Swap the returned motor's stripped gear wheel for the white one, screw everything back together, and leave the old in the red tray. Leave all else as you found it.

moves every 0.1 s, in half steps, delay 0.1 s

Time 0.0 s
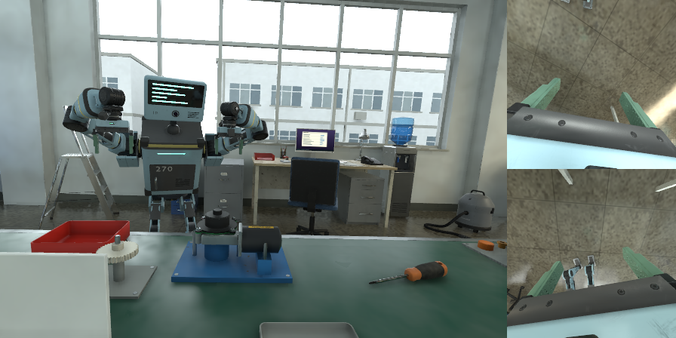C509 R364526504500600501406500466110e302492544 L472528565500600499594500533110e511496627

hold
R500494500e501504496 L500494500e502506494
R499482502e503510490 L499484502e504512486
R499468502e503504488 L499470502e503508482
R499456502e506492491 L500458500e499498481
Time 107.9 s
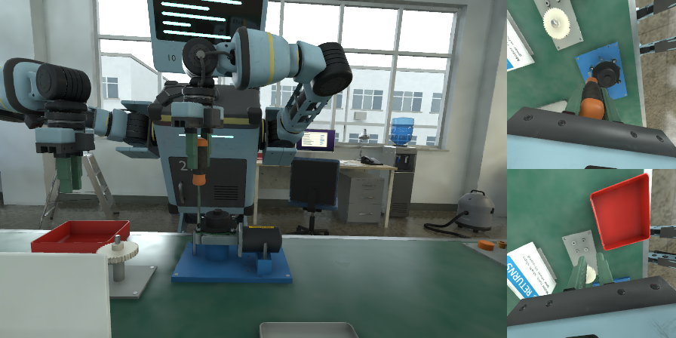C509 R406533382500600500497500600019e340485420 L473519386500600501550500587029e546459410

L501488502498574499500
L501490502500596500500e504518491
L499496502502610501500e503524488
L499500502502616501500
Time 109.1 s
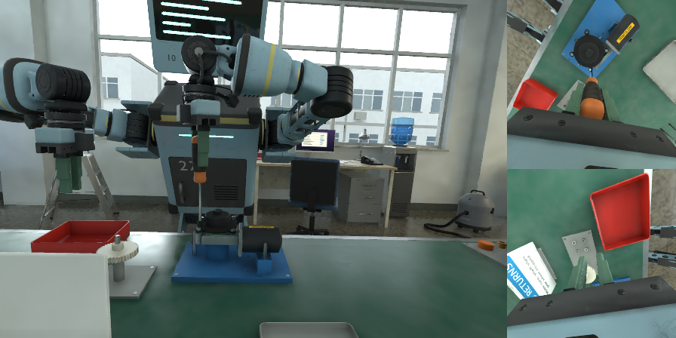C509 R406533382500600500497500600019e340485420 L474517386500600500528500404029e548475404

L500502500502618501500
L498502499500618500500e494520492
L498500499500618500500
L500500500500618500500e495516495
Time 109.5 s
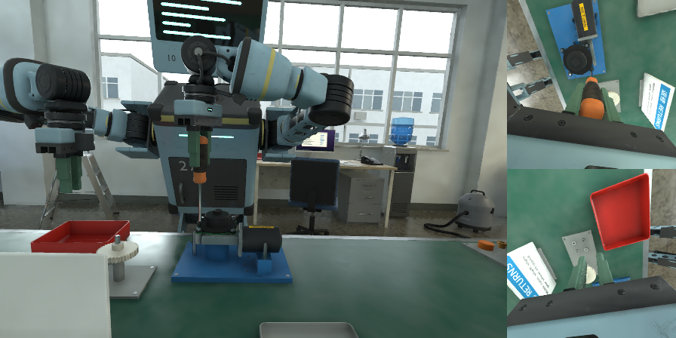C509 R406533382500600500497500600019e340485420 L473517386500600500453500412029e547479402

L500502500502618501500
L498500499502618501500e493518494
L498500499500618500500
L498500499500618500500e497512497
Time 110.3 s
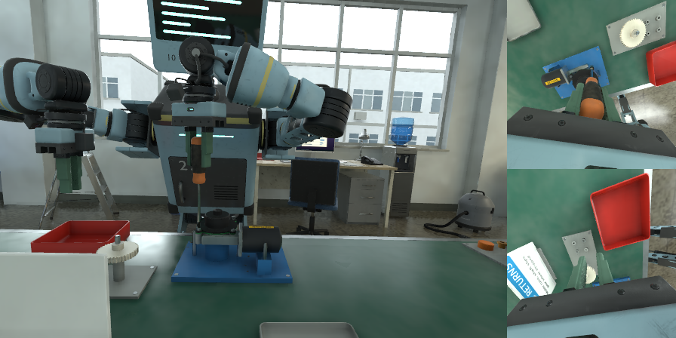C509 R406533382500600500497500600019e340484420 L473518386500600500417500556029e545485401

hold
hold
hold
hold
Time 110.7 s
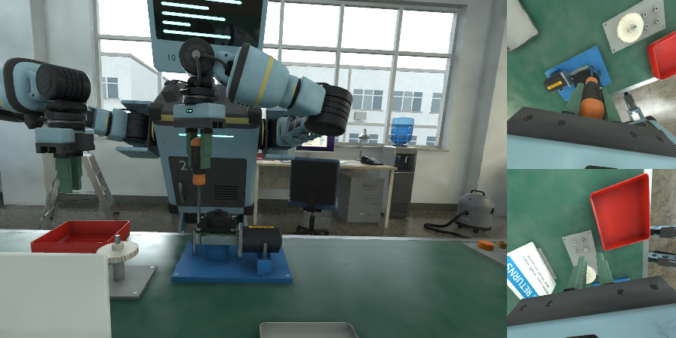C509 R406533382500600500497500600019e340485420 L473518386500600500419500559029e545485401

L501504498500450500500e503480505
L502504501500402500500
L502504501498384499500
L502504501498384499500e503482505
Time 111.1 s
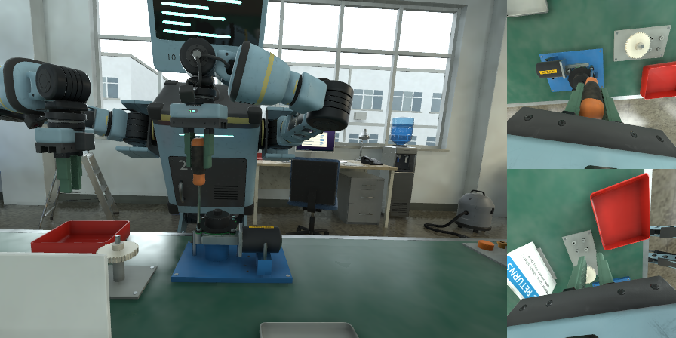C509 R406533382500600500497500600019e340484420 L473518386500600500402500517029e546482401

L500504500498382499500
L500504500499382498500e502478507
L500504500501384498500
L500502500501384498500e500476508
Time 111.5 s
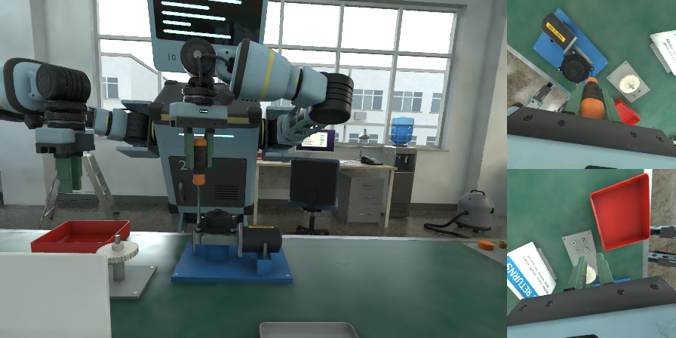C509 R406534382500600500497500600019e340485420 L473518386500600500430500428029e547477403

L500502500499382498500
L500502500498382499500
L498502499498384499500e500476508
L498502499500382500500
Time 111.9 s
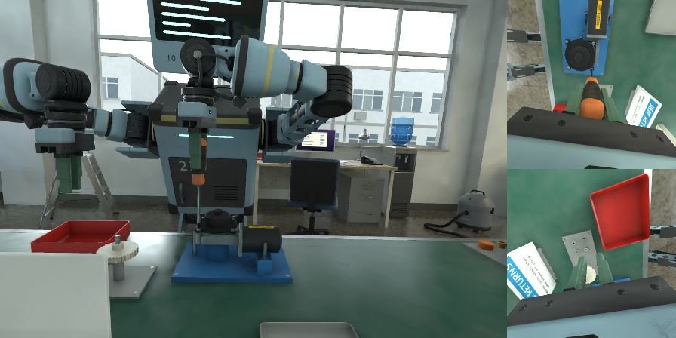C509 R406533382500600500497500600019e340485420 L473518386500600500510500401029e547472405

L498502499500384500500e497474510
L499502498500386500500
L499502498498384499500e496468514
L499502498498384499500
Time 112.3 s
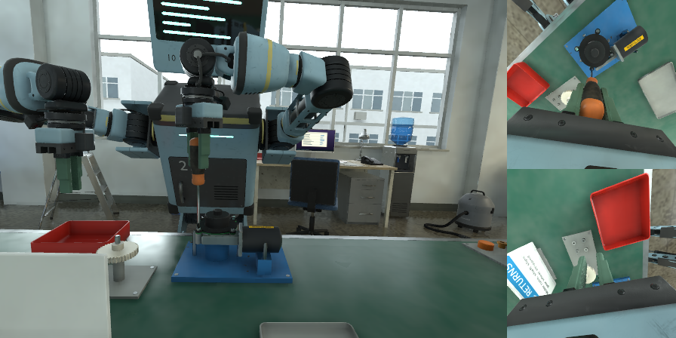C509 R406533382500600500497500600019e340485420 L473519386500600500583500444029e547466407

L499500498498386499500
L499500498498384501500e496472514
L501500496498384501500
L501500498498384501500e495468517
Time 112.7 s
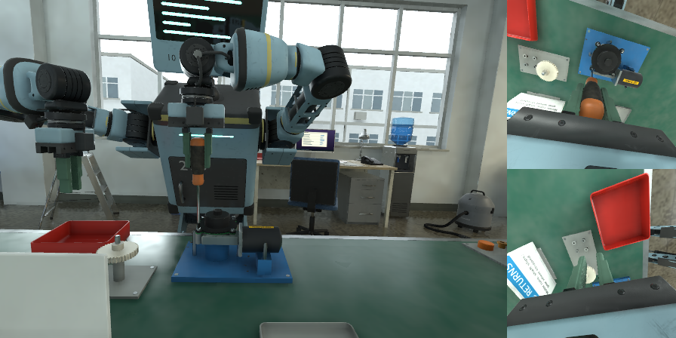C509 R406533382500600500497500600019e340485420 L473519386501600501596499528029e545460410

L499500496498386501500
L499500498498394501500e493468519
L499500498496432501500
hold
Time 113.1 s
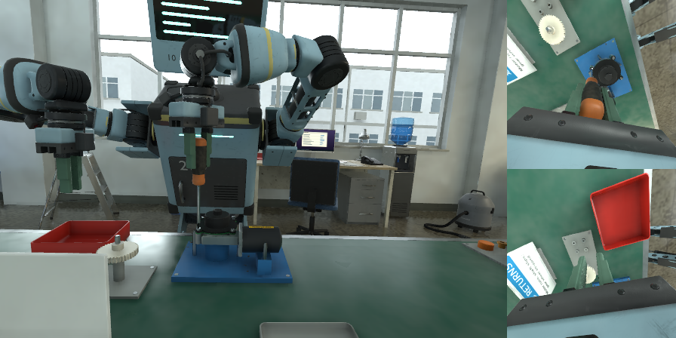C509 R406533382500600500497500600019e340485420 L473519386501600501556499583029e544455413

hold
hold
L502492501498536501500e516528486
L503486503499572502500e522538481
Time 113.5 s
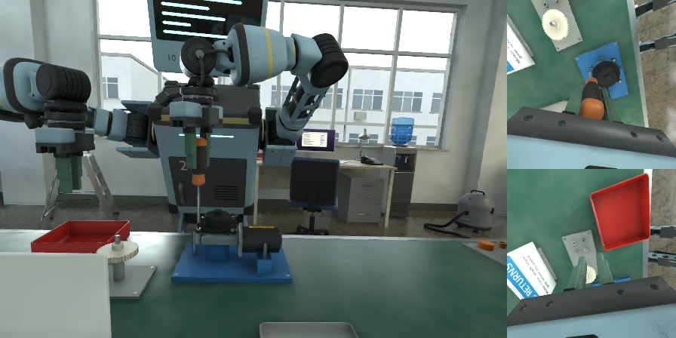C509 R406533382500600500497500600019e340485420 L473519386501600501556499583029e544454413

L504492501500596500500e514532485
L502498501500612500500e508530486
L500500500502618501500
L501500498502616499500e502528486
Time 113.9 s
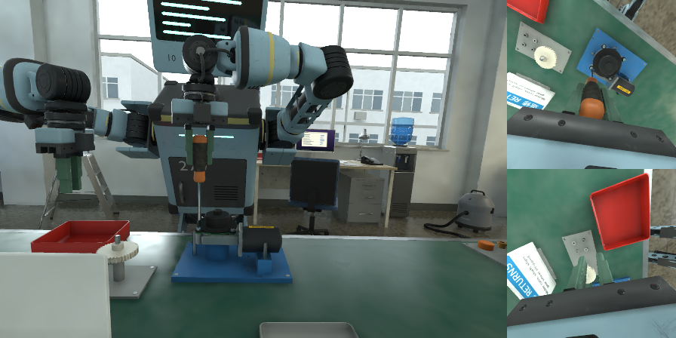C509 R406533382500600500497500600019e340485420 L473517386500600499598500522029e547461410

L501502498501610498500
L500500500500606500500e500518492
L500500500502608501500e503514495
L500500500502614501500
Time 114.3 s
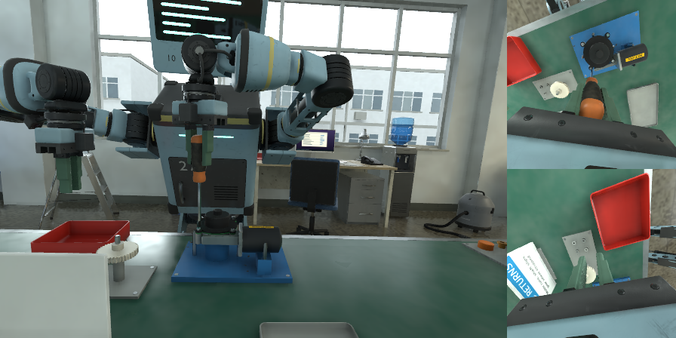C509 R406533382500600500497500600019e340485420 L473517386500600500576500435029e547468407

L498500499500616500500e499524489
L498502499500616500500
L498500501501618498500e496522491
L498500499501618498500e496518493
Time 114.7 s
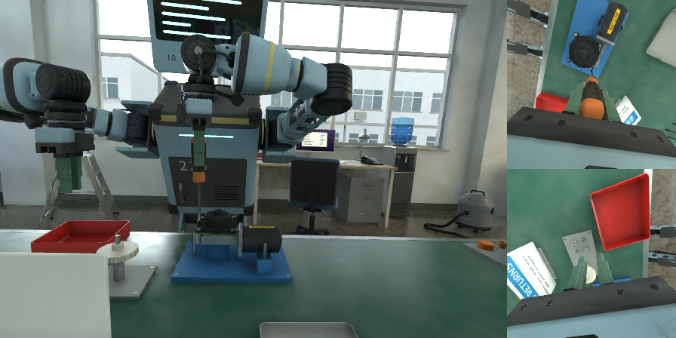C509 R406533382500600500497500600019e340485420 L473517386500600500510500400029e547472405

L498500499502618501500
L499502502502618501500e500520494
L499502502502618501500
L499500502500618500500
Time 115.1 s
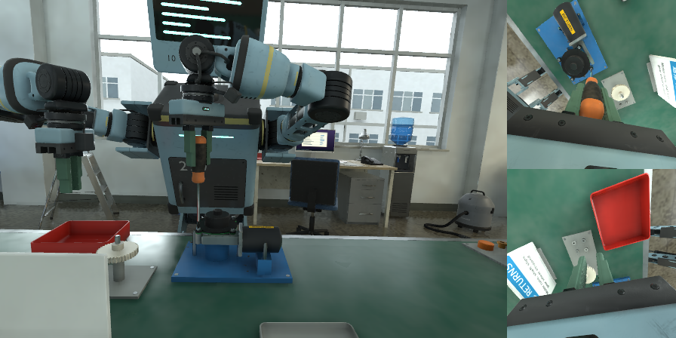C509 R406533382500600500496500600019e340485420 L473517386500600500421500438029e546478403

L498500501500618500500e497516495
L499500502502618501500
L499500502502618501500
L500500500502616501500e497516495
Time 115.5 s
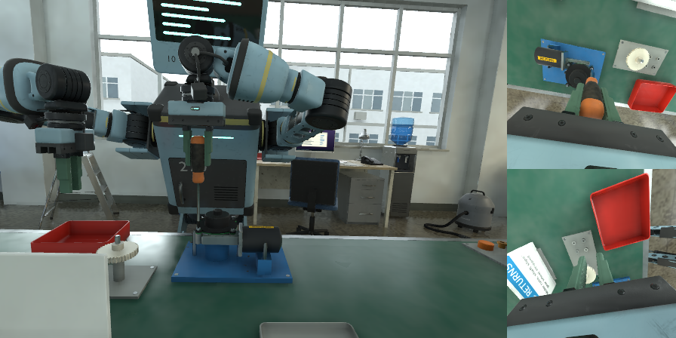C509 R406533382500600500497500600019e340485420 L473517386500600500401500511029e546481402

L500506500502588501500
L500510500500546500500e504500501
L501510502500518500500e505492503
L499504502500506500500e504498501
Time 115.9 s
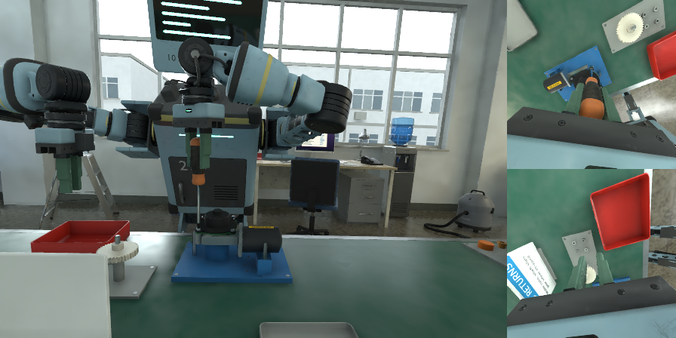C509 R406534382500600500496500600019e340485420 L473518386500600500421501561029e546483401

Le500500500
hold
hold
hold
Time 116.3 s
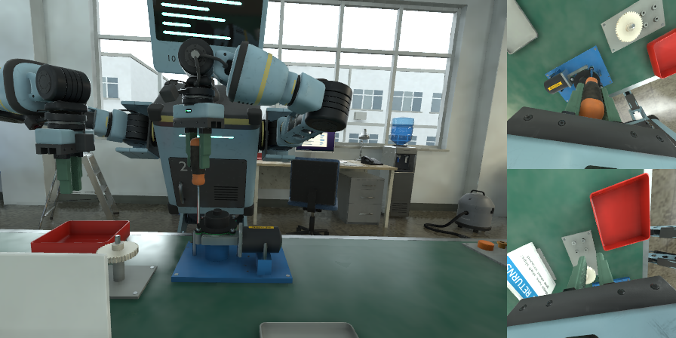C509 R406534382500600500496500600019e340485420 L473518386501600499421501562029e546482401

hold
L501504498499450502500e508474508
L501504496499402502500e509460513
L501502498500384500500
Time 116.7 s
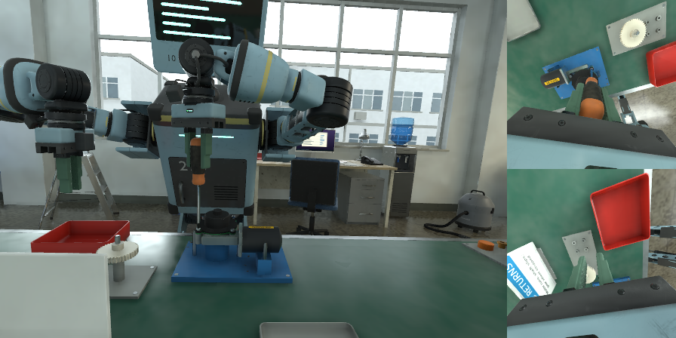C509 R406533382500600500497500600019e340485420 L473518386500600500405500531029e547478403

L501502498498382499500e502480507
L501502498498382499500
L502502499498382499500e504476509
L503502497498382499500
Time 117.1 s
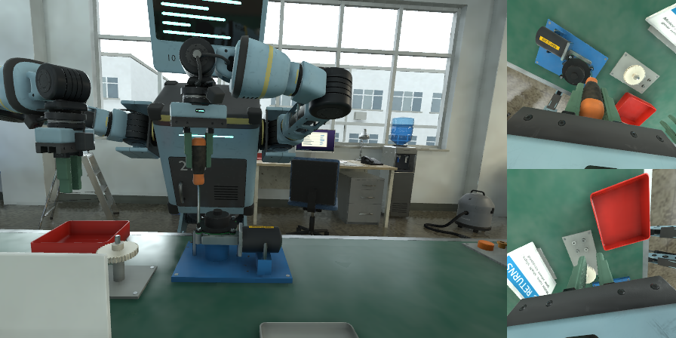C509 R406533382500600500497500600019e340485420 L473518386500600500410500456029e547475404

L502502499498384499500e501474511
L501502498499390498500
L502502499499396498500
L502502499499394498500
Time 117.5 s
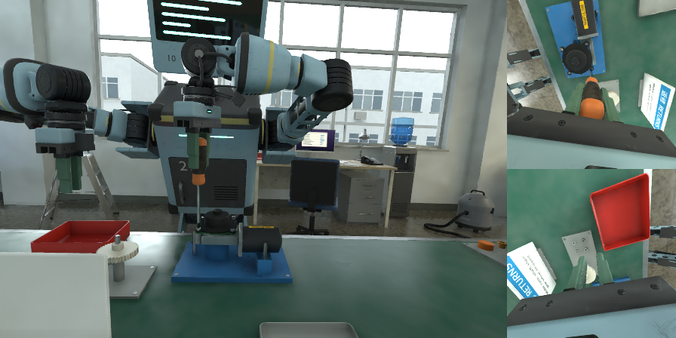C509 R406533382500600500497500600019e340485420 L473518386500600501473501404029e547470406

L502502499498388499500
L502502499499384498500e497472512
L502500499499384498500
L502500501499384498500
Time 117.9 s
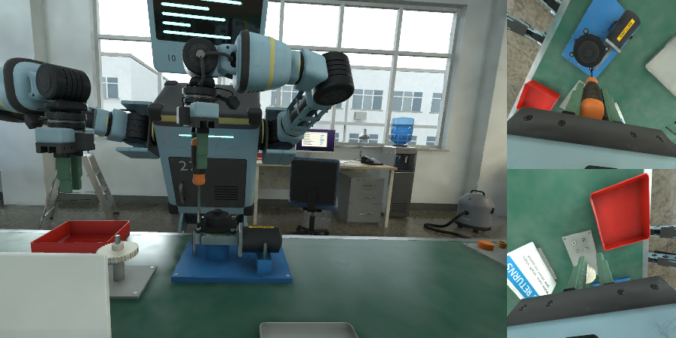C509 R406533382500600500497500600019e340485420 L473518386499600501563501422029e547464408

L502500501499384498500e493466517
L500500500499382498500
L500500500499382498500
L500500500499384498500e489464520
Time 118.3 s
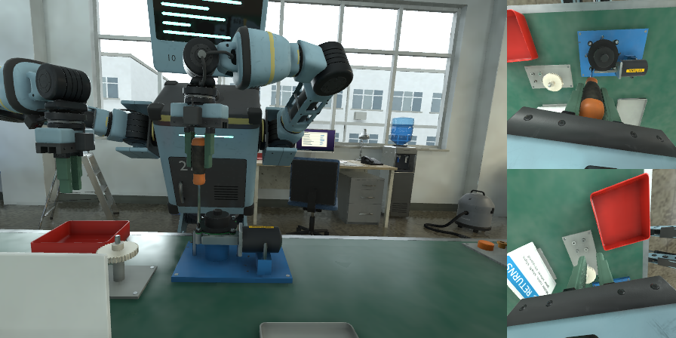C509 R406533382500600500497500600019e340485420 L473519386500600500599500488029e547459411

L500500500498384499500
L500498500498384499500e486462523
L499498498498386499500
L499498498498420499500
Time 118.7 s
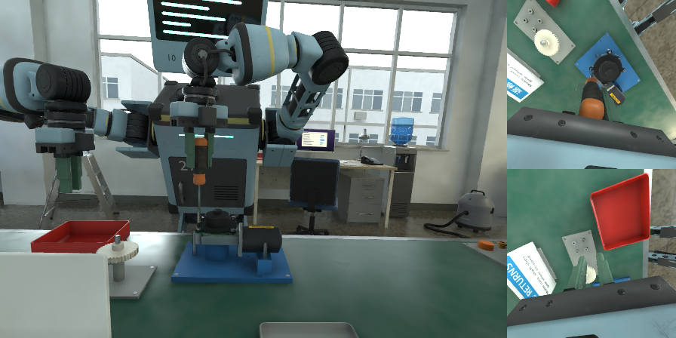C509 R406533382500600500497500600019e340485420 L473519387500600501573500569029e544452415

L499498498498466499500
hold
hold
L502492501498536499500e517530482
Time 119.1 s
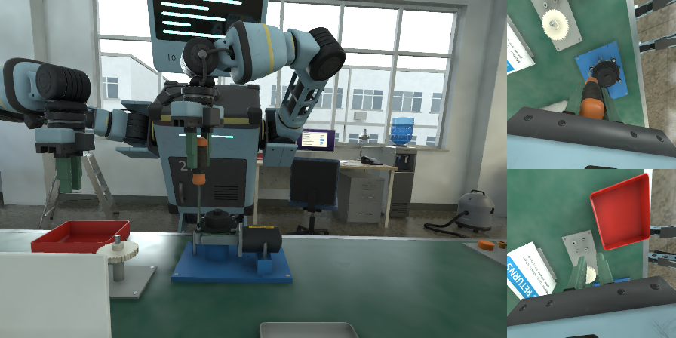C509 R406533382500600500497500600019e340485420 L473519386501600501553499585029e542449417

L501486502498574499500e527554468
L504492501500598500500e522552471
L502498499502610501500e511536480
L500502500502614499500
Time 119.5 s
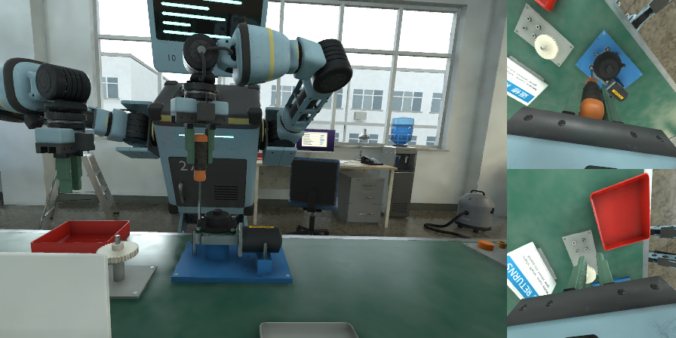C509 R406533382500600500497500600019e340485420 L474517386500600500595500533029e547459411

L500502500501616498500
L501502498501618498500e504528486
L501500498502616501500
L500500500502610501500e501526488
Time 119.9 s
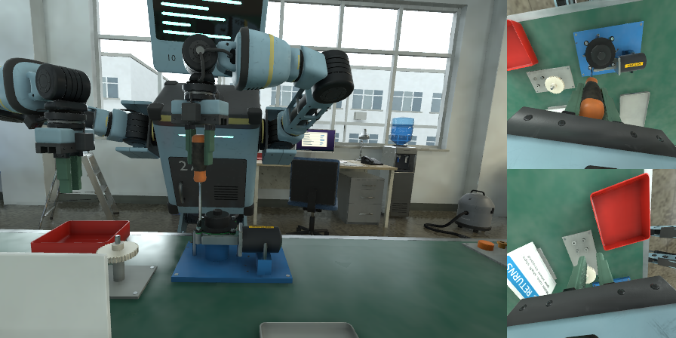C509 R406533382500600500497500600019e340485420 L474517386500600499591499457029e547464408

L501502498500606500500e500512494
L498500499501608498500
L498500499502612499500e496520491
L498502499502616501500
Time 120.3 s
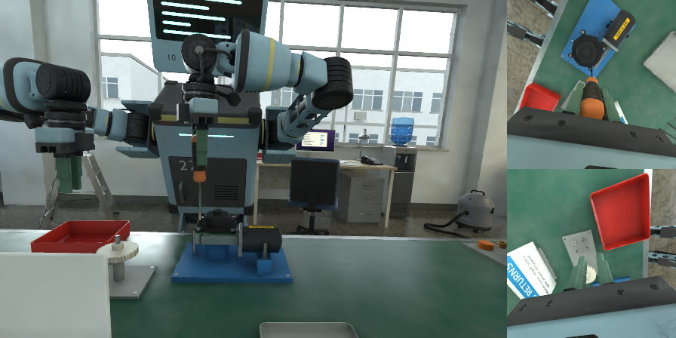C509 R406533382500600500497500600019e340485420 L473517386501600500520500402029e547470406

L498500499502618501500e498522491
L498500499500618500500
L498502501500618500500e496518493
L498502501500618500500
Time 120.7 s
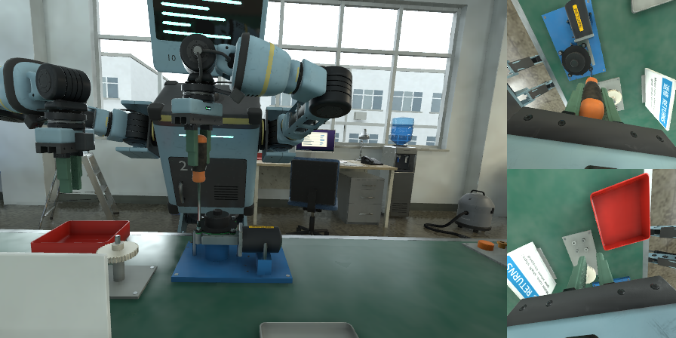C509 R406533382500600500497500600019e340485420 L473517385500600500446500416029e547474404

L498500501502618501500
L498500501502616501500e496520493
L499502502502616501500
L499500504500618500500e497516495
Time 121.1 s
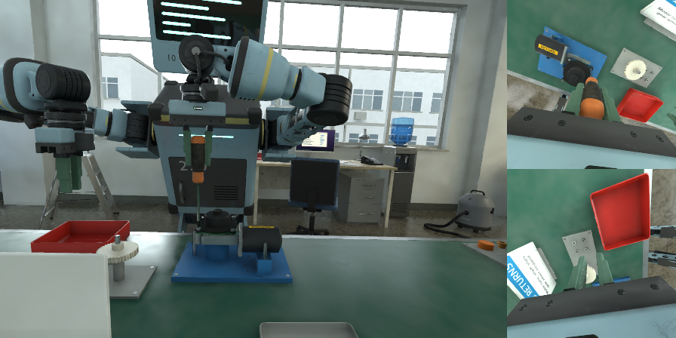C509 R406533382500600500497500600019e340485420 L473517386500600500400500500029e546480402

L499502502500616500500
L499504502502588501500e499510498
L500508500502548501500
L500506500500518500500e503492503
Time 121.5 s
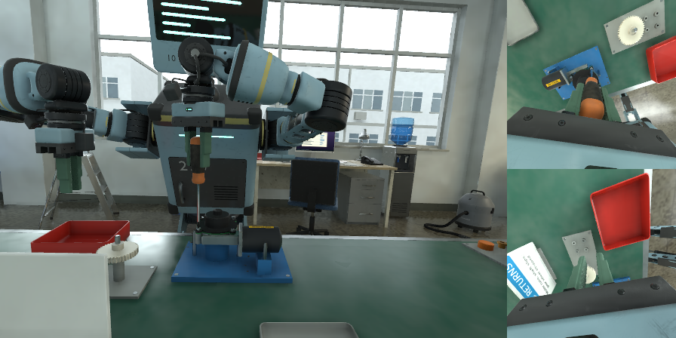C509 R406533382500600500496500600019e340485420 L473518386501600500418500558029e545482401

hold
hold
L500504500
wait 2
L501504498499452502500e508474508
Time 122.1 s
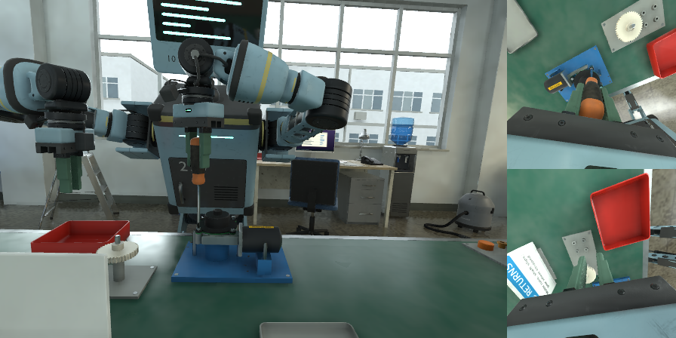C509 R406533382500600500497500600019e340485420 L473518386501600500421501561029e546481402

L502502499499402502500e511462513
L502502499500384500500
L501502498498384499500e502476509
L501502498498384499500
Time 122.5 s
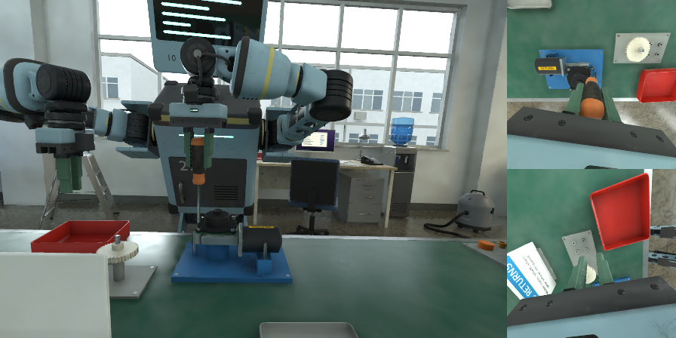C509 R406533382500600500497500600019e340485420 L473518386500600500400500498029e547474404

L501502498498382499500e501472511
L501502496498384499500
L501502496499384498500
L502502499499390498500
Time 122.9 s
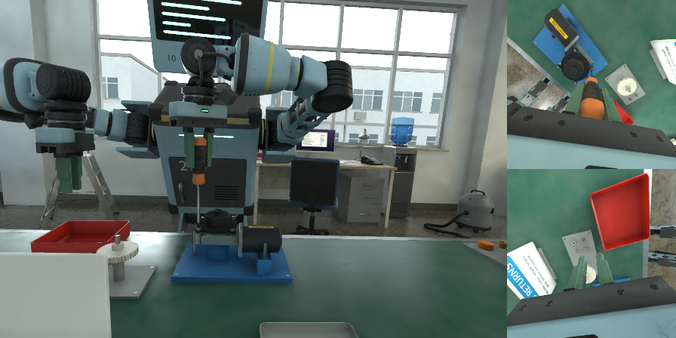C509 R406533382500600500497500600019e340485420 L473518386500600500429500429029e547470406

L502502499498396499500
L502502499498394499500
L502502499499388498500e497472512
L502500499499384498500
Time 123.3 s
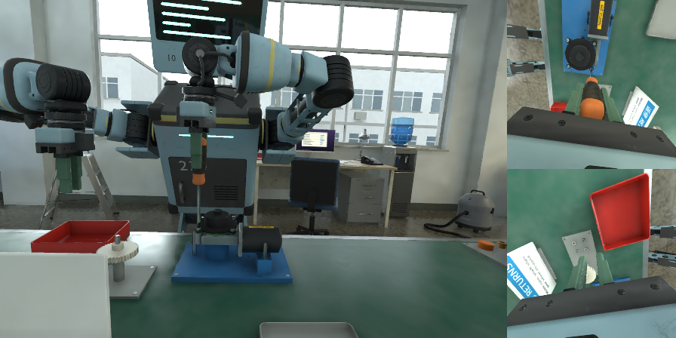C509 R406533382500600500497500600019e340485420 L473518386499600501503501400029e548467407

L502500499499384498500e494468515
L502500501499384498500
L502500501499384498500e491466518
L500500500499384498500
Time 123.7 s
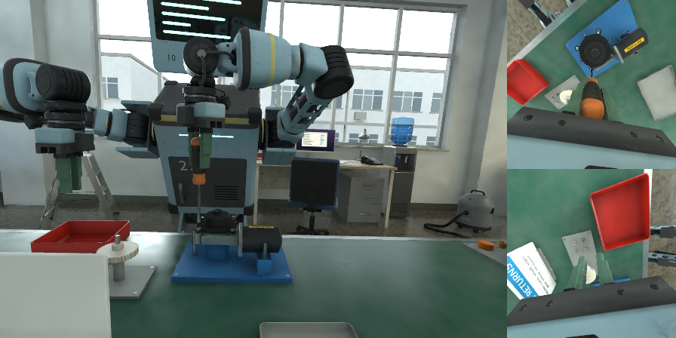C509 R406533382500600500497500600019e340485420 L473518386499600501585501447029e547459411

L500500500499384498500e487464519
L500498500499384498500
L500498500498384499500e486462523
L500498500498384499500
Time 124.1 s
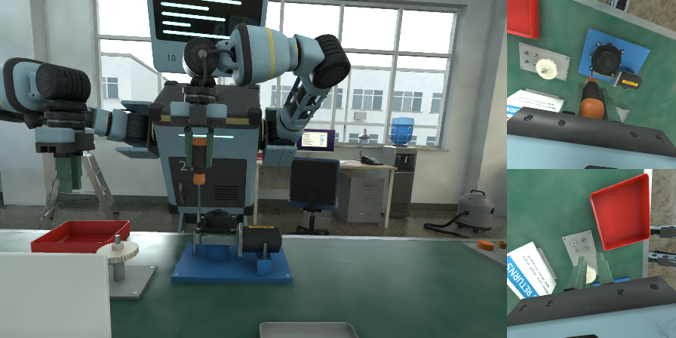C509 R406533382500600500497500600019e340485420 L473518386500600500598500521029e545453414

L498498499498386499500e479464523
L498494499498444499500e498496501
L500488500500524500500e522544471
L502490499500580500500e527562462
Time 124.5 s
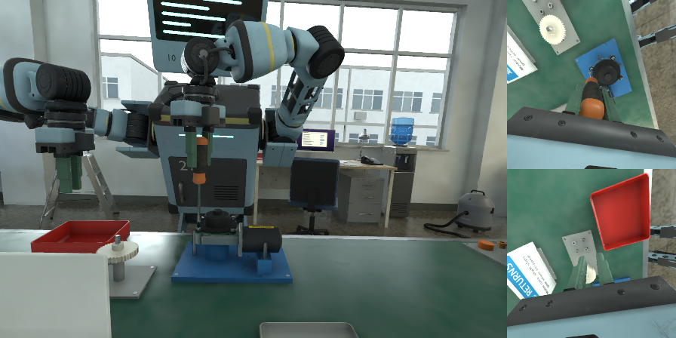C509 R406533382500600500497500600019e340485420 L473518387500600500562500579029e542448417

L505496497500606500500e518550472
L502500501501616498500
L499500502501618498500e505532483
L500500500502618501500
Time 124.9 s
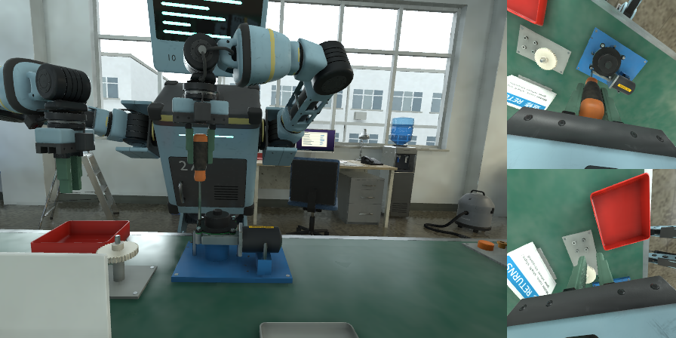C509 R406533382500600500496500600019e340485420 L474517386500600499598500518029e547459411

L501500498502616501500e502528486
L501502498501612498500
L498502499501608498500e499522489
L498500499500606500500e502514494
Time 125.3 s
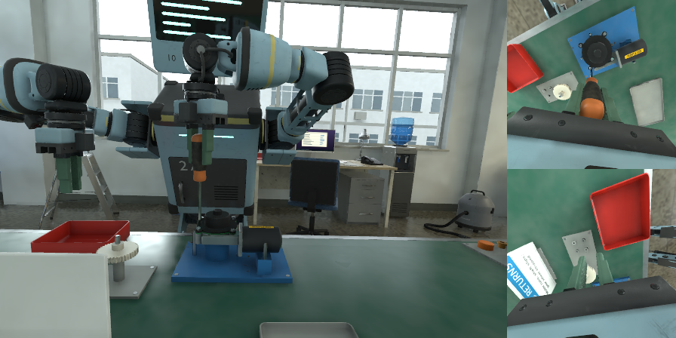C509 R406533382500600500497500600019e340485420 L474517386500600500571500429029e547467407

L500500500502610501500e500514494
L500500500502616501500
L498502499500618500500e501526490
L498502501500616500500
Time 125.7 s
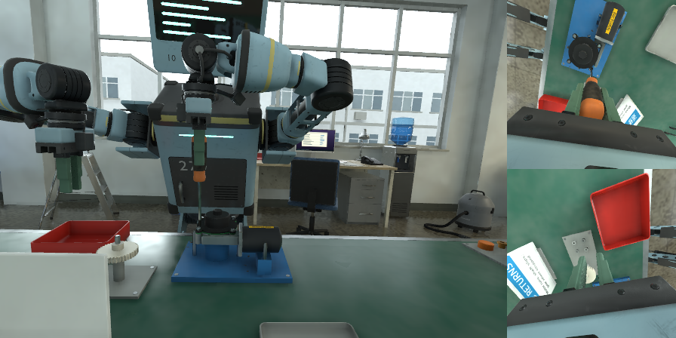C509 R406533382500600500497500600019e340485420 L473517386500600500505500400029e547470405

L498500501500618500500e494516492
L499500502502618499500
L500500500500618500500
L498502499502618501500e498520493
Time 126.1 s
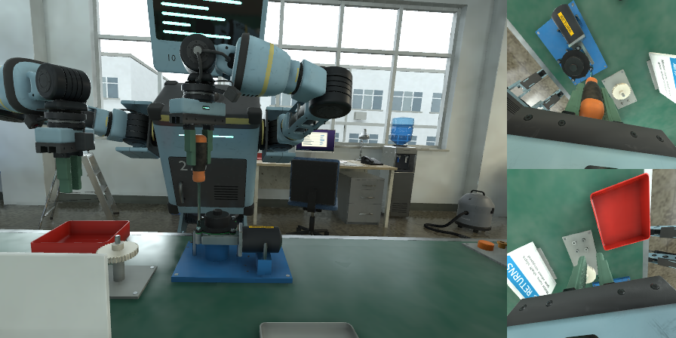C509 R406533382500600500497500600019e340485420 L473517386500600500426500433029e547475404

L499500502502616501500
L499500502500618500500
L499502502500618500500e499518496
L499504502502598501500
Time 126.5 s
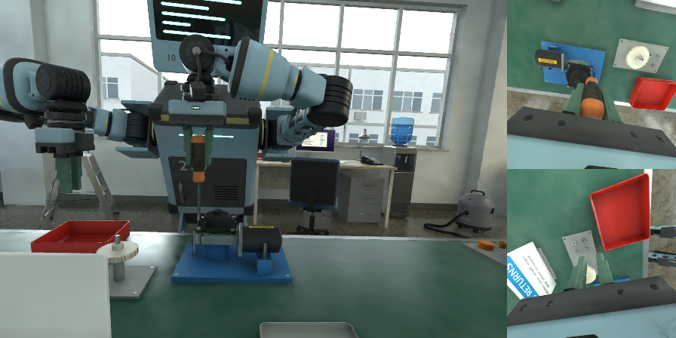C509 R406533382500600500497500600019e340485420 L473517386500600499403500526029e546481402

L500506500502560501500e501506498
L500506500500526500500
L500506500500508500500
Le501494502
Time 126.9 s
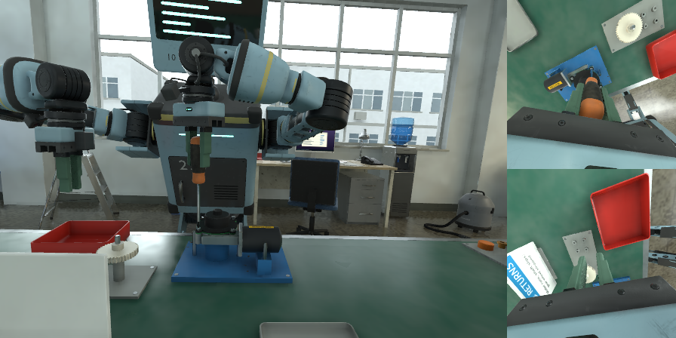C509 R406533382500600500497500600019e340484420 L473518386500600500421500561029e546482401

hold
hold
hold
L501504498500450500500e508470510
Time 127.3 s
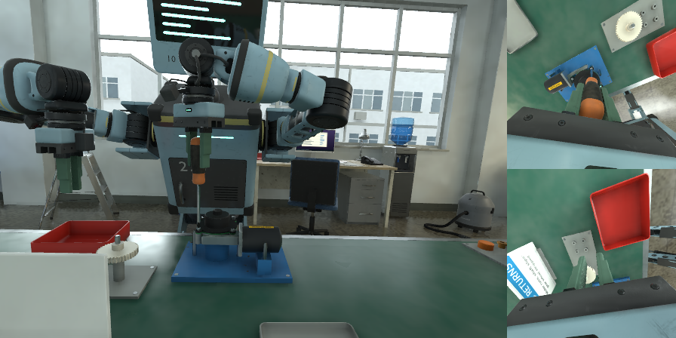C509 R406533382500600500496500600019e340485420 L473518386500600500421500562029e546480402

L502502499498402499500
L502502499498384499500e506472510
L501502498498384499500
L501502498498384499500e501472511
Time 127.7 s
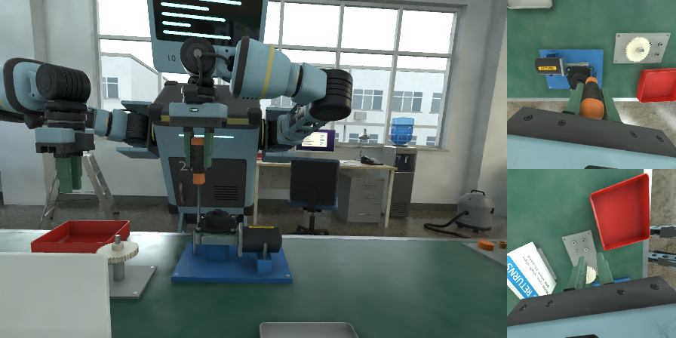C509 R406533382500600500497500600019e340485420 L473518386500600500400500509029e547475404

L501502498499384498500
L501502498499388498500e499474510
L502502499499396498500
L502502499498394499500
